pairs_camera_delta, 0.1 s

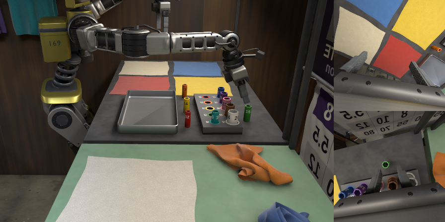R 268 -49 1086, 36 84 40, 2 43 -91, 39. L -24 -385 1460, -1 91 42, 27 41 -87, 110. Base. Camera 507, 1 -91 -42

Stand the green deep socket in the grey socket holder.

R: position x=+21 y=+9 z=+16 rotation rx=+0.0 ry=-0.2 rz=+0.5 | L: position x=+0 y=+0 z=+0 rotation rx=-0.1 ry=+0.0 rz=+0.0 | base forward=+0 left=+0 turn_left=+0.0
